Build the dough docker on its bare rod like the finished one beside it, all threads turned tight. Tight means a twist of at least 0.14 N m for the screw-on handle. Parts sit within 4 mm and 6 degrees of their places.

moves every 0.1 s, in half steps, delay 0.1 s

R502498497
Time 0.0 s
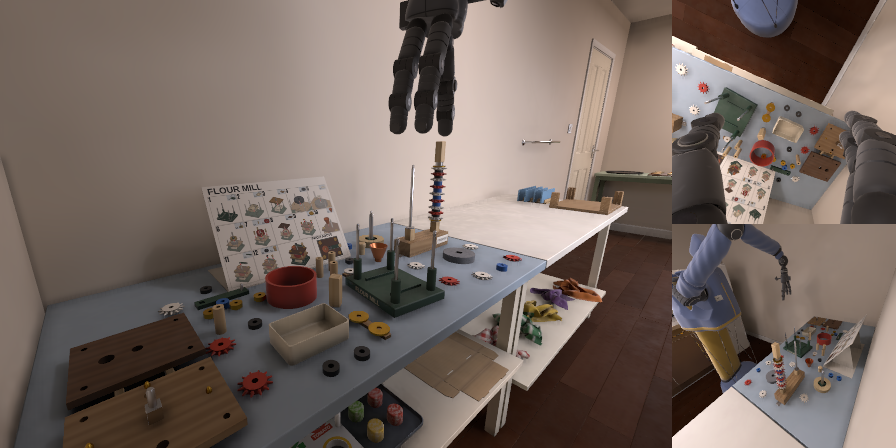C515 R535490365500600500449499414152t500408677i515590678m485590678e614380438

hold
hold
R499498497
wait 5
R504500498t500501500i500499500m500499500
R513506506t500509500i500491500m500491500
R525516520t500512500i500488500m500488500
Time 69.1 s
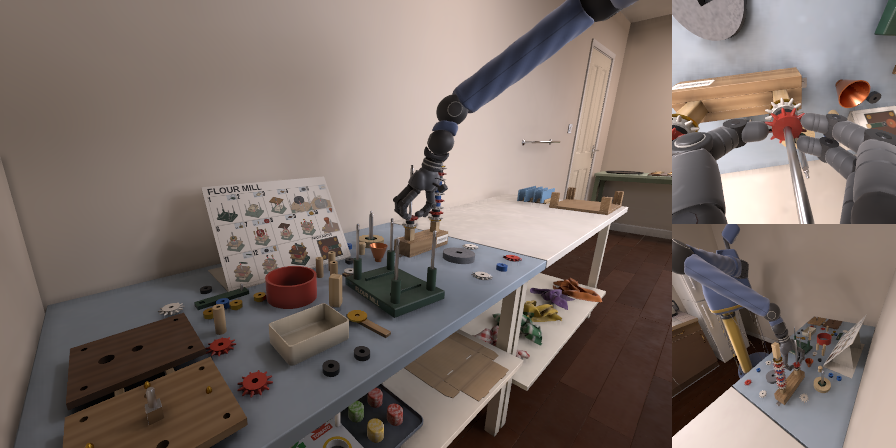C515 R563560509474594521415488449035t500470659i515529660m485527659e668409471

Rt500496500i500504500m500504500
Rt500495501i500505501m500505500
Rt500491506i500507505m500508506
Rt500491506m500507506
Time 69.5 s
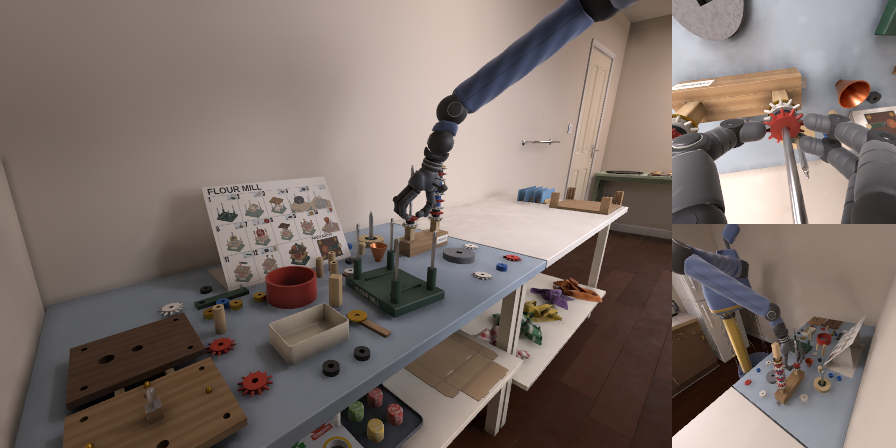C515 R563560509474594521415488449043t500466659i515533660m485531659e668409471

Rt500495504
Rt500500501
hold
hold
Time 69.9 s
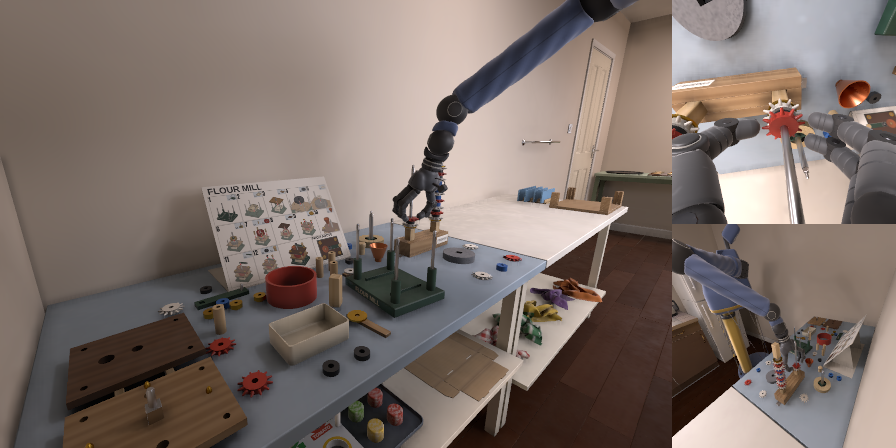C515 R563560509474594521415488449056t500459664i515538665m485538665e668409471

hold
hold
R504486491
R508476481
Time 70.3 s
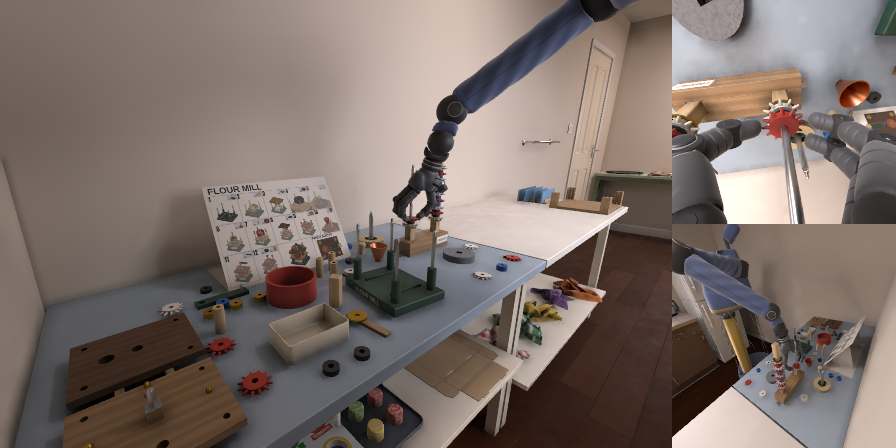C515 R563560509474594521415488449055t500461664i515538665m485538665e668409471

R519480465
R527488450t500502497i500495495m500496495e524496490
R534492433499498497500t500509495i500495498m500495498e525494488
R531490422498494496500t500505498m500497499e517488490
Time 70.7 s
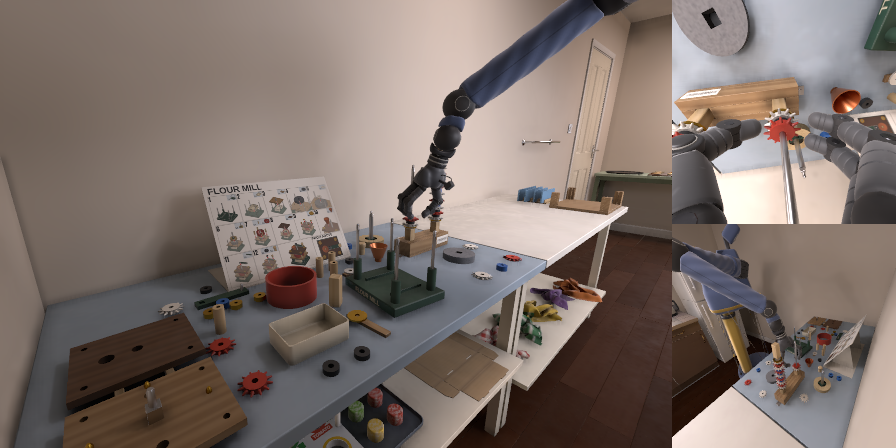C515 R567557502475594521415488449053t500461664i515537664m485537664e673406469

R512484409493490488500t500499499i500498498m500498498e489482502
R492474398491486482500t500504498i500497498m500498497e457476514
R470466388487480477500t500500498i500498498e425480524
R458462384484476474500t500502498i500495499m500496499e408484529
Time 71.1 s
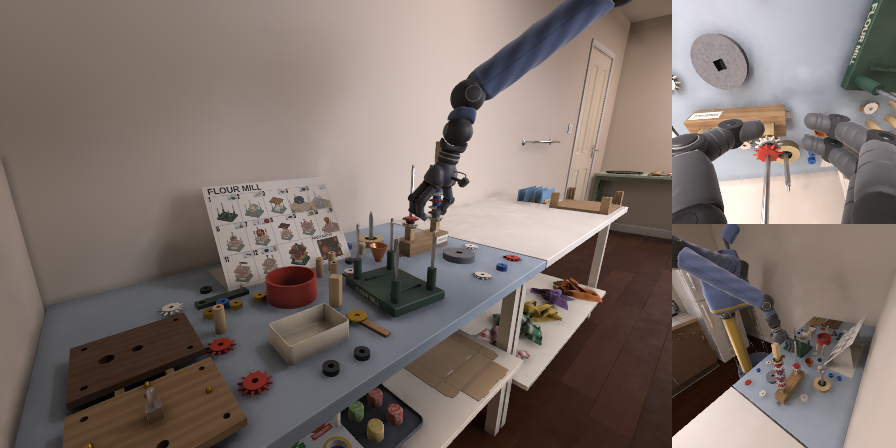C515 R571554484480597516418492444044t500465660i515532661m485532661e673401468

R445462385482472473500t500503500m500496500e394500534
R437464387484470474500t500508498i500496499m500496499e383516536
R426468389488468482500t500513496i500493497m500493497e385528533
R418472393492468490500t500500499i500498499m500498499e391534528
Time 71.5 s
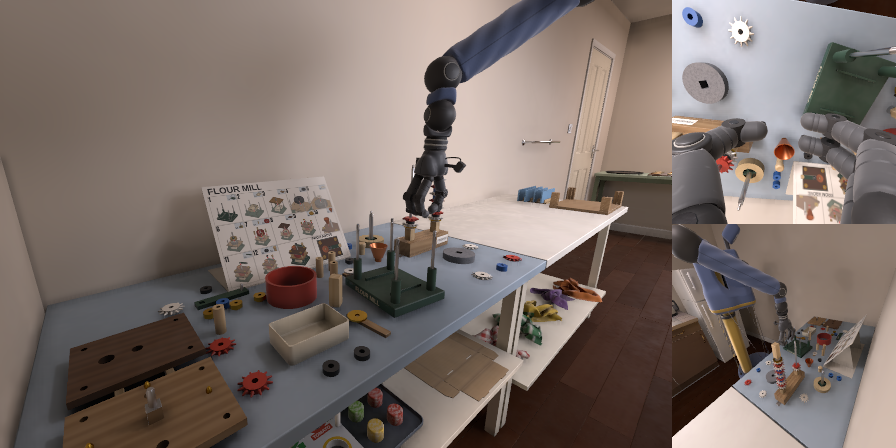C515 R561546460495600503429499429035t500470659i515528660m485528660e654400474

R411476396496468495500t500502499i500495499m500495499e391544525
R409480399499466497500t500494503i500503502m500502502e386550521
R409490399498466499500t500497502e382554516
R413500397498466499500
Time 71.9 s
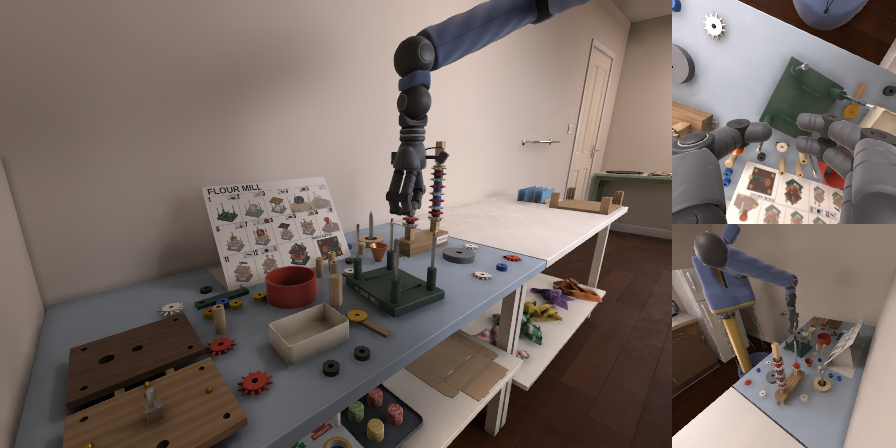C515 R541541435500600500451500413029t500473658i515525659m485525659e625411480

R421512393500466500500
R432526390500466500500m500501500
R443540388500468500500
R453548388499468502500
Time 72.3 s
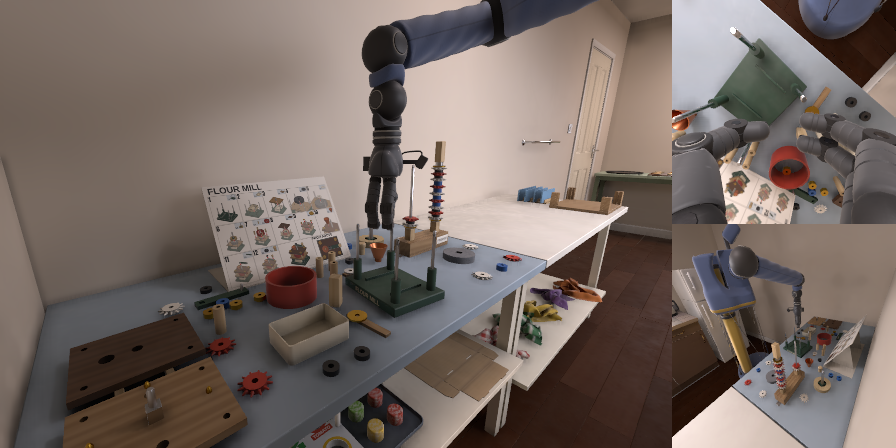C515 R526544416500600500471500404033t500471659i515527660m485527660e603421479

R462558389499470502500
R470564392499474502500
R475570395502476501500
R476568401502478501500e400566458
